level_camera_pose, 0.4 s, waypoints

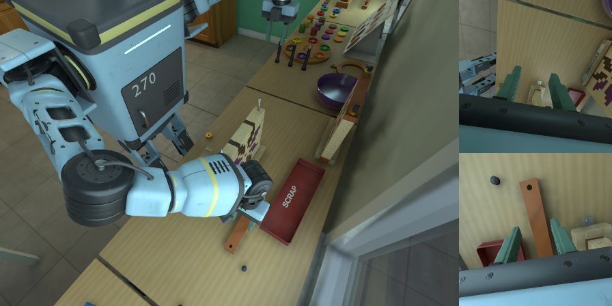R 26 644 204, -11 98 -16, -85 0 53, 48. L 163 389 797, 0 100 0, 86 0 -51, 46. Base. Camera 733, -2 81 58, 100 2 0
R506661301489598484415500553048 L541597449500600500586500449046 B500500500

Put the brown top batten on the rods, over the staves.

R506663299490598483415500553048
